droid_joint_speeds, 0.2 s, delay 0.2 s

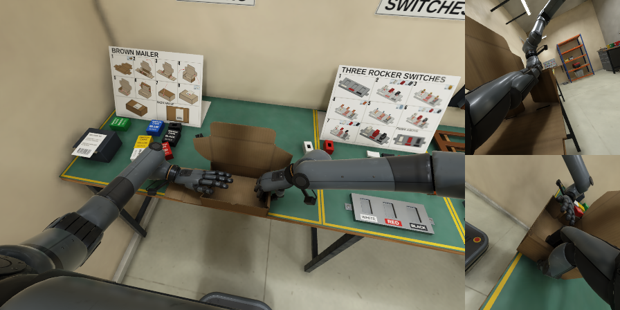R joints 71 49 -105 101 97 -22 -33, 475 -54 847, -1 -5 -100, 4 100 -5, 7, tips 17 41 121, 25 64 123, 6 65 123, -14 67 120. L joints 18 30 -18 61 112 -85 -89, 457 155 822, -21 -62 -75, -18 78 -60, 28, tips 58 -103 74, 33 -142 96, 6 -153 101, -22 -144 97. Torso joints 766. Base. Head 10 52. Camera 122 11 1514, 61 11 -79, 17 -98 0

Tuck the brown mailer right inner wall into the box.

[0.00, 0.00, -0.01, 0.00, -0.01, 0.01, 0.01, 1.00, 0.000, 0.000, 0.000, -0.001, -0.008, -0.001, 0.000, 0.000, 0.000, 0.001, -0.007, 0.000, 0.00, 0.00, 0.00, -0.01, 0.00, 0.00, 0.00, 0.71, -0.006, -0.001, 0.004, 0.000, 0.000, 0.000, 0.000, 0.000, 0.000, 0.000, 0.007, 0.007, 0.000, 0.000, 0.000, 0.00, 0.00, 0.00]
